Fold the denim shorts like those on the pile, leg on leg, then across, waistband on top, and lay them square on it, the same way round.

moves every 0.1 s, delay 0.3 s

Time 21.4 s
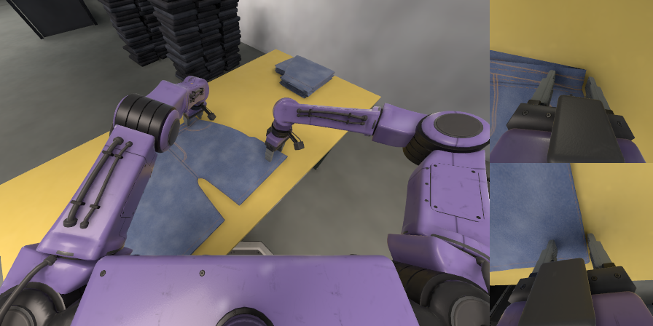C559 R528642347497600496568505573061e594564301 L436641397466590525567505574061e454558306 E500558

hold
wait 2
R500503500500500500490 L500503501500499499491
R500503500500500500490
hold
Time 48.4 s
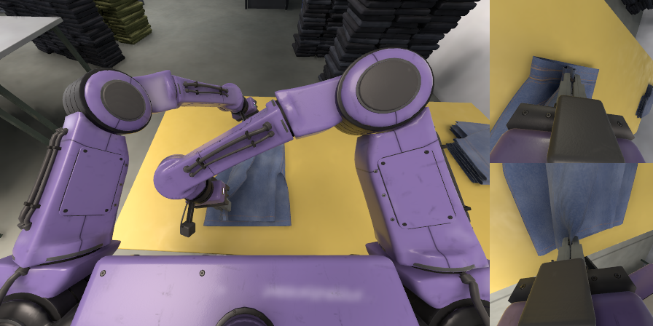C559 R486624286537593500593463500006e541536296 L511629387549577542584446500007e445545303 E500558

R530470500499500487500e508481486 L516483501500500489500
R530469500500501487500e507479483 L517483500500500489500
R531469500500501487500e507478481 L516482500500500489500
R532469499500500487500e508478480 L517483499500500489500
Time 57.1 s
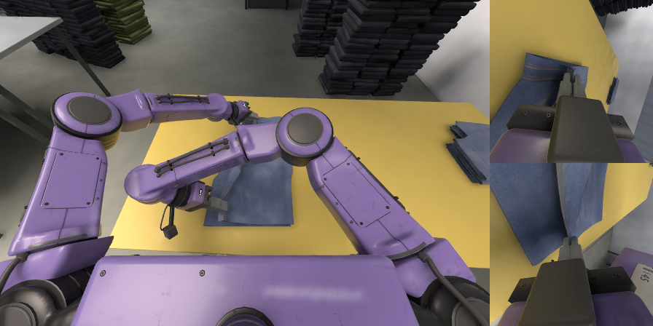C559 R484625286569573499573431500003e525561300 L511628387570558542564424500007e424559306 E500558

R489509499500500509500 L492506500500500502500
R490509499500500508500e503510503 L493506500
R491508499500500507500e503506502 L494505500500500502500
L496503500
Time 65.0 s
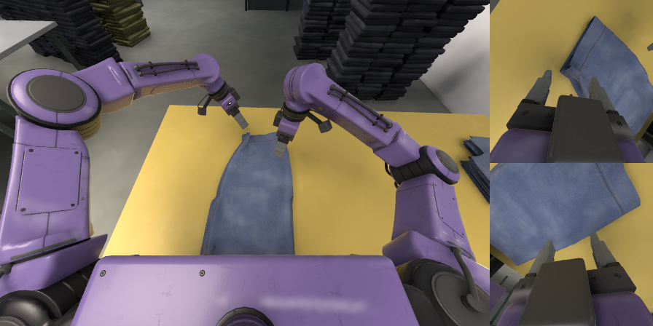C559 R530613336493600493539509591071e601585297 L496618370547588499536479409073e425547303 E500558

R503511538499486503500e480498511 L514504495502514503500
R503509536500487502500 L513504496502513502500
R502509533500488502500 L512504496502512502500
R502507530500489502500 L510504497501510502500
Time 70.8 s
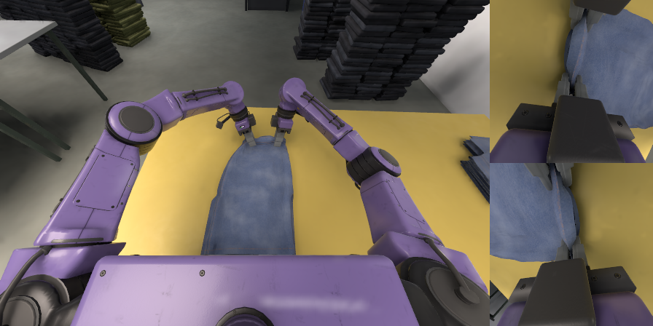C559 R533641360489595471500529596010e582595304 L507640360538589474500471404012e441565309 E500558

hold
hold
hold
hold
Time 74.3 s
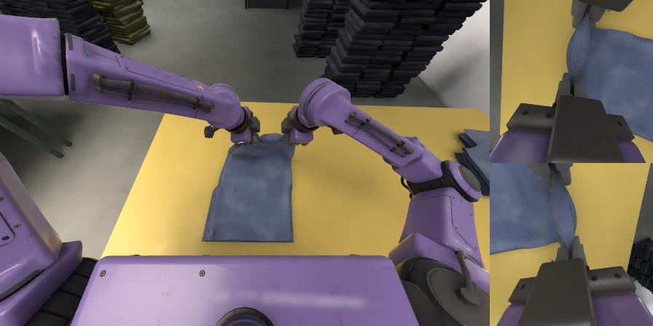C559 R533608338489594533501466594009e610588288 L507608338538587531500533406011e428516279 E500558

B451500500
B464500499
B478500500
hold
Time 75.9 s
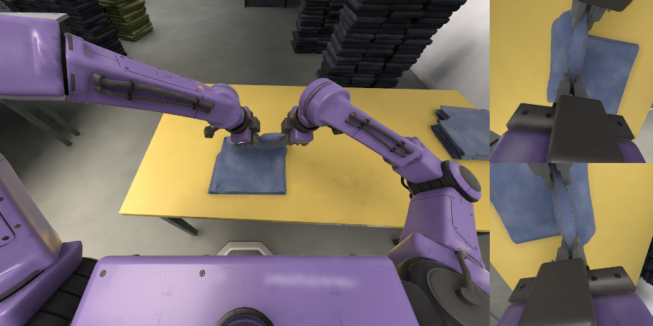C559 R533608338489594534501466594009e610588288 L507608338538587531500534406011e429516279 E500558

R500499506 L500500506 B494500500
R500499507 L500499507 B493500500
R500500510 L499499509 B491500500
R500500512 L499499512 B490500500
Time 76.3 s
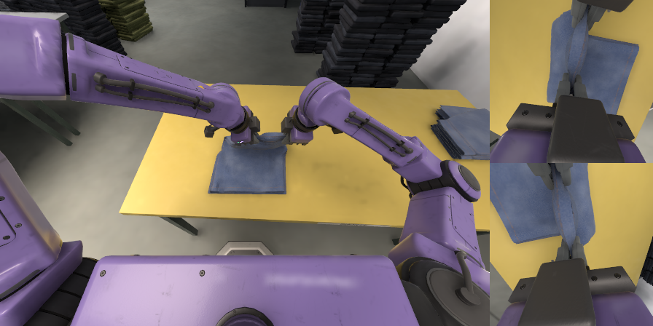C559 R533608339489594534501466594009e610588289 L507608339538587531500534406011e429516279 E500558

R500499513 L500500513 B488500500
R500499514 L500500515 B487500500
R500499515e493504505 L500500516 B486500500
R500499517e491506506 L500499517 B485500500
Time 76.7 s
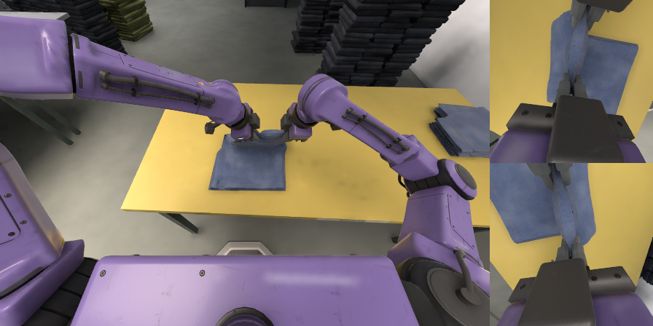C559 R533608342489594534501466594009e609588289 L507608342538587531500534406011e428518281 E500558

R500500519e491505506 L500499518 B484500500
R500500519 L499499519 B484500500
R500499519 L499499519 B484500500
R500499520 L500500520 B483500500
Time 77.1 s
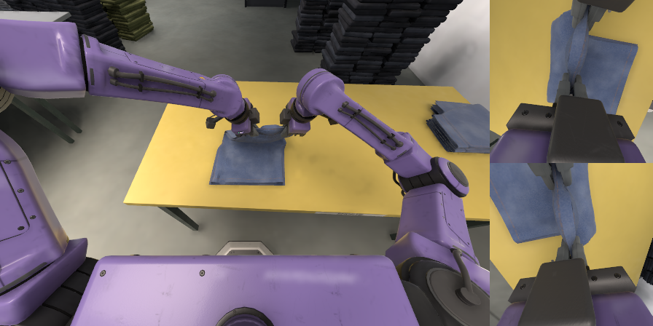C559 R533608348489594534501466594009e606589292 L507608348538587531500534406011e428521285 E500558

R500499521 L500500521 B482500500
R500499520e490502507 L500499521 B482500500
R500499520e489504507 L500499520 B483500500
R500499520 L500500520 B484500500
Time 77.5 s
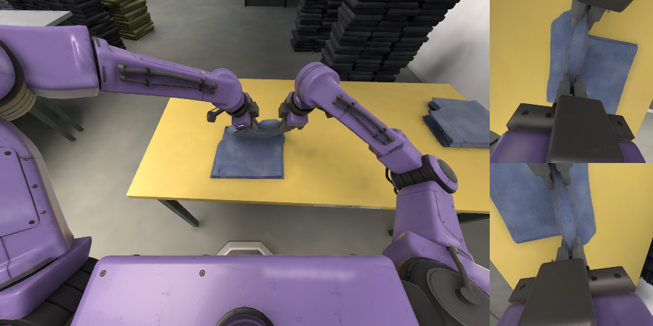C559 R533608354489594533501466594009e603589294 L507608354538587531500534406011e428524288 E500558

R500500520 L499500520 B484500500
R500500519 L499500519 B484500500
R500499517 L500499517 B485500500
R500499516 L500499516 B486500500
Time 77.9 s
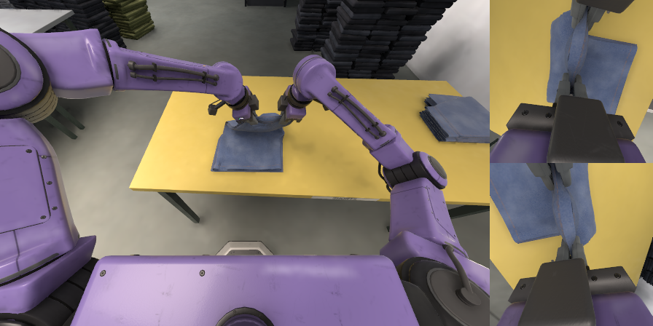C559 R533608362489594533501466594009e600590297 L507608362538587531500534406011e429528292 E500558

R500500515 L500500515 B488500500
R501500514e492502504 L500500514 B489500500
R500500512e492502504 L500500512 B490500499
R500500510e493502503 L500500511 B491500500
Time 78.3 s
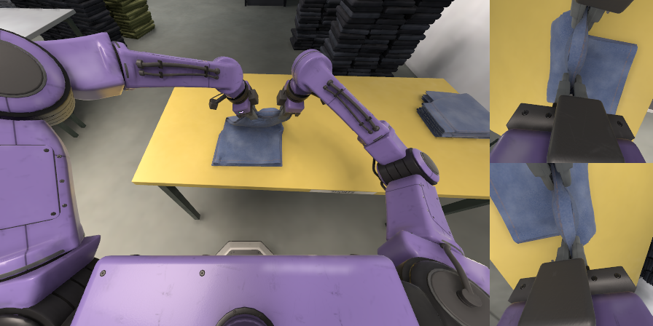C559 R532608368489594534501466594009e596589299 L507608368538587531500534406011e430532295 E500558

R500499508e494501503 L500499508 B493500500
R500499507 L499500507 B495500500
R500500505 L499500505 B496500500
hold
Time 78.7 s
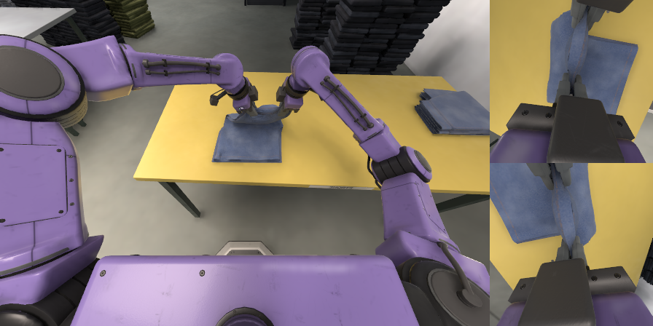C559 R533608372489594534501466594009e594590300 L507608373538587531500534406011e431535297 E500558

L500499501
R500499500
hold
hold
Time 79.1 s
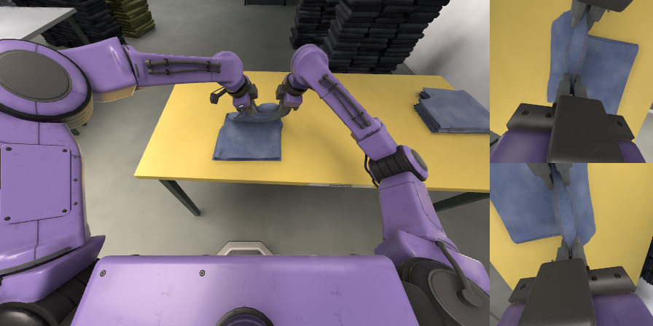C559 R532608374489594534501466594009e592590301 L507608374538587531500534406011e432536298 E500558

hold
hold
Le504496498
L500500499e513489494
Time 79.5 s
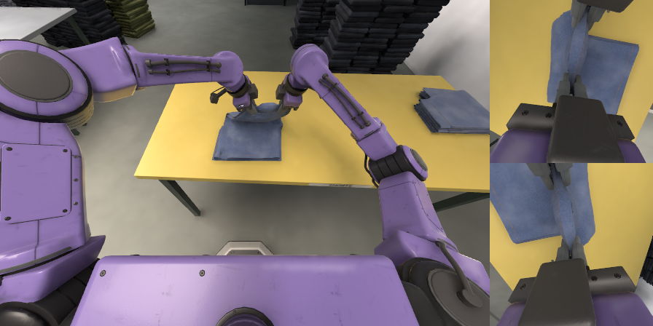C559 R532608375489594534501466594009e592589301 L507608375538587531500534406011e432536298 E500558

Le521483490
Le525482488
L500499500e527483487
Le528486487
Le528488487
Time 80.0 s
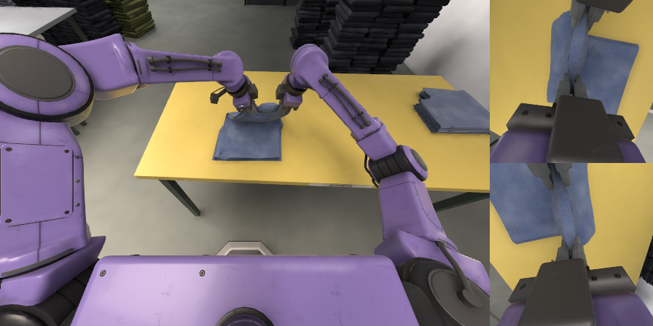C559 R532608374489594534501466594009e592589301 L507608374538587531500534406011e435533296 E500558

Le528490488
Le528492488
Le529494488
R500500499501500500500 Le527495488
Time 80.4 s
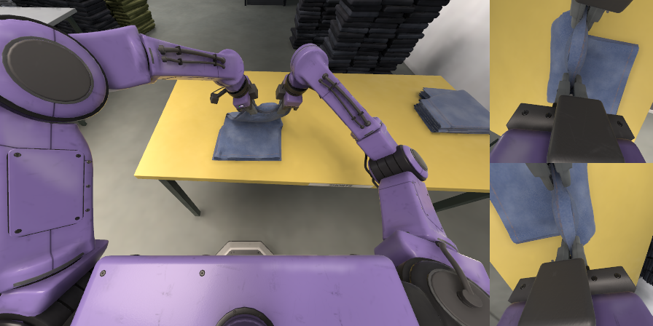C559 R532608374489594534501466594009e592589301 L507608375538587531500534406011e444528292 E500558

R500501496503500500500 L499501496503500500500
R500503492506500500500e514501492 L499503492506500500500
R499505488508500500500e520500489 L498506487509500500500
R499506485510500500500 L498506485510500500500
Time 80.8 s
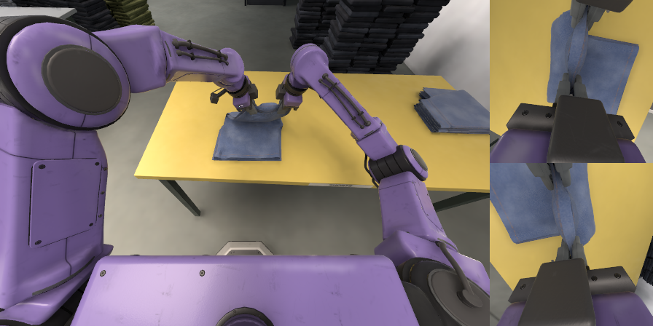C559 R532608374489593534501466594009e592589301 L507608375538587531500534406011e454525288 E500558

R499507483511500500500 L499507483512500501500
R500508482513500500500 L499508482513500501500
R500510481513500499500 L499510480513500500500
R500512480514500499500 L499512480514500500500
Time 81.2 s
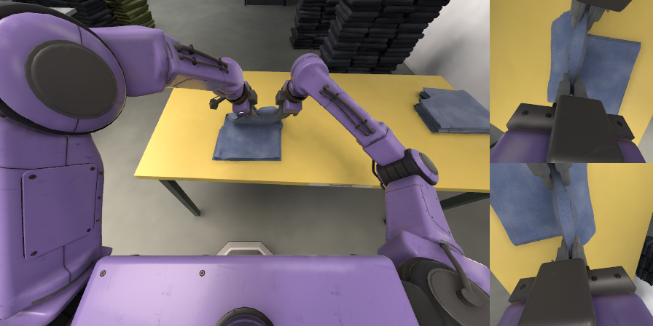C559 R532609371489590542501458591009e598590298 L507609371538584539500542409011e455522284 E500558

R499514479514500500500e517515479 L499513479514500500500
R500515479514500500500e517516477 L499515479514500500500
R500515479514500500500e516515477 L499515480514500500500
R500515480514500500500e515513478 L499516480514500500500
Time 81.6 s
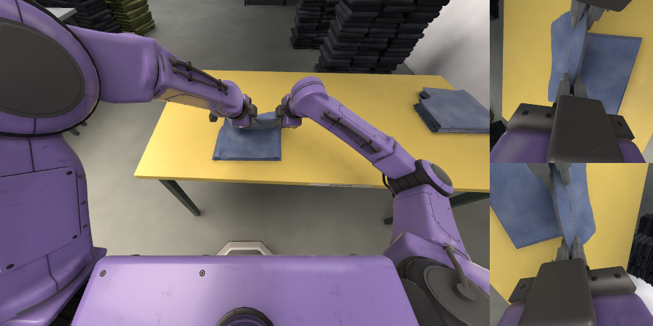C559 R532613365490583555500444583009e605593292 L506613365538577551500556417011e453518280 E500558

R500517481513500500500 L499517481513500500500e498506508
R500517482512500500500 L499517482512500500500
R500516483510500500500 L500516484510500500500
R500513486508500500500 L500513486509499500500
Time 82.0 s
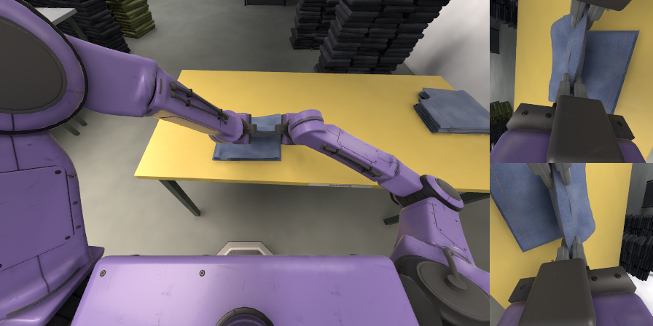C559 R532618358490572568500431573009e610599284 L506618358538568563499569427010e451518280 E500558

R500509491505500500500 L500508491
hold
hold
hold
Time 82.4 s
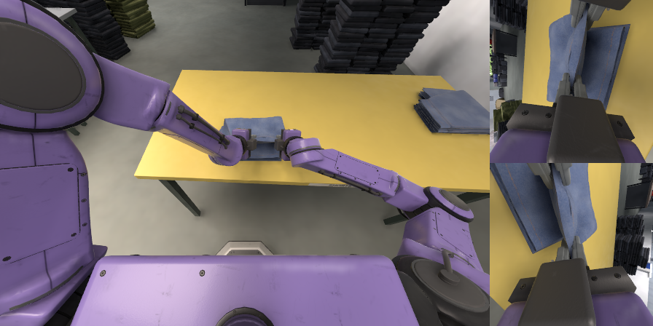C559 R532623353490564576501423564009e614602278 L506623353538560571499577436010e453520283 E500558

hold
R500501497 L500502497
R500504495 L500505495
R500507492 L499508492
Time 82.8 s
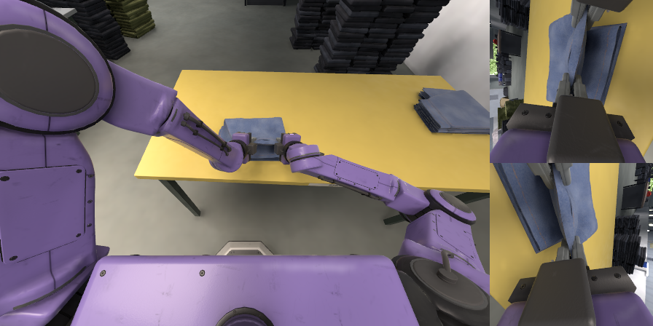C559 R532625351490561578500421562009e615602276 L506625351537557573500579438010e454521283 E500558

R500509492 L499509492
R500509492 L499509492
R500508493 L500507493
L500505496
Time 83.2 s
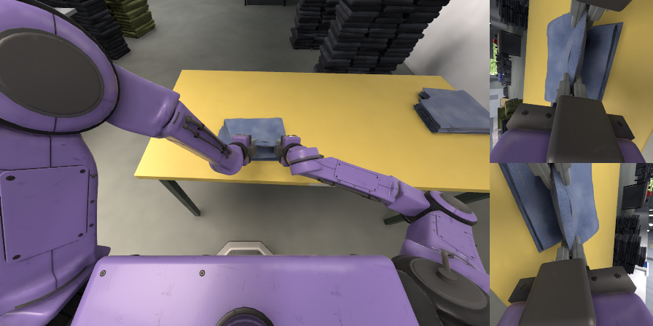C559 R532627349490561578500421562009e615603276 L506627349537557573500579438010e455521284 E500558

R500502498 L500502498
hold
hold
hold
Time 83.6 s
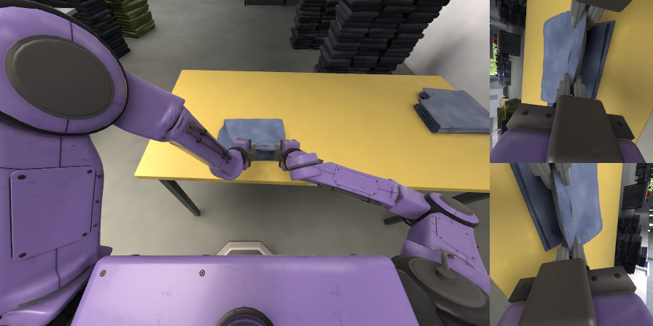C559 R532629347490561578500421562009e616603275 L506629347537557573500579438010e456522284 E500558

R500499500500500500535 L500499500500500500534
hold
hold
R500500499
L500500500500500500497
